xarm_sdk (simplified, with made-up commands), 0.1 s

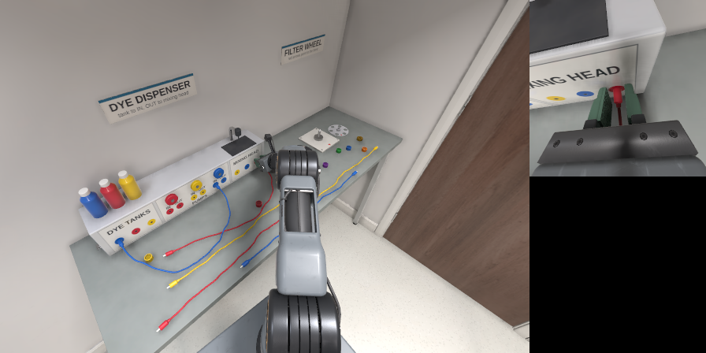R 662 -350 60, 85 8 -52, 9 -100 0, 23. Base. Camera 5 117 747, 57 -43 -70, -60 -80 0
arm.set_servo_cartesian([661.8, -350.2, 60.1, -179.8, -59.0, 5.3])
arm.set_gripper_position(212)
base.move(0.0, 0.0, 0.0)

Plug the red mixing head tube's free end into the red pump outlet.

arm.set_servo_cartesian([660.9, -349.9, 61.2, -179.9, -59.0, 5.3])
base.move(-0.1, 0.0, 0.0)
